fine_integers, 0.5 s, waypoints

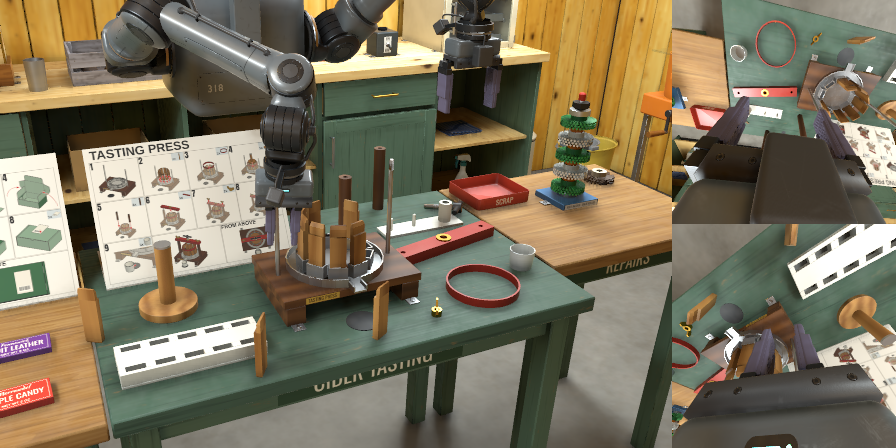R 575 -88 993, -16 0 -99, -31 -95 5, 30. L 517 315 1175, 0 0 -100, 0 -100 0, 94. Base. Camera 1594 -433 1518, -83 36 -42, 40 92 1
57546,-8819,99279,30681,-4974,-2491,2987,51743,31499,117537,31403,9,13,9400,0,0,0

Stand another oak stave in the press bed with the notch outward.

65788,-15621,94987,30096,-8824,-139,2987,51746,31500,117497,31402,8,5,9400,0,0,0
